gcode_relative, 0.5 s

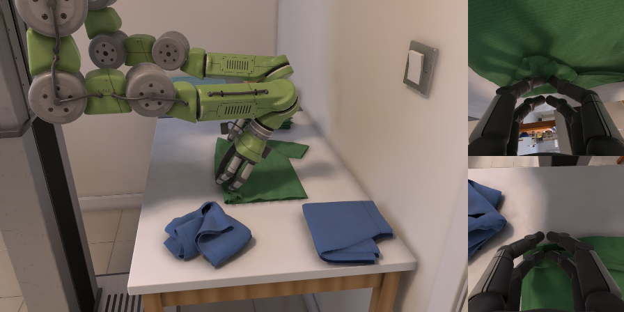R 387 -108 822, -54 0 -84, 1 100 0, 2, tips 18 -9 146, 18 9 146, -18 9 147, -18 -9 147. L 441 123 824, -50 0 -87, -18 -98 10, 4, tips 19 11 145, 18 -9 144, -18 -8 144, -18 7 144. Base. Camera 308 -978 1336, 10 89 -45, 99 -12 -1

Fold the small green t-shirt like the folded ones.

T1 G91 G1 X2.3 Y-4.1 Z-0.6 A0.0 B0.0 C0.0 S20.5
T1 M100 (thumb) 0.0 -4.2 0.1
T1 M100 (index) 0.0 4.1 -0.5
T1 M100 (middle) 0.0 2.0 -0.1
T1 M100 (ring) 0.0 -4.5 -0.1
T2 G91 G1 X1.9 Y0.2 Z0.0 A0.0 B0.0 C0.0 S30.2
T2 M100 (thumb) 0.1 4.5 0.4
T2 M100 (index) 0.0 -4.7 0.8
T2 M100 (middle) 0.0 -5.2 0.7
T2 M100 (ring) 0.0 4.4 0.9
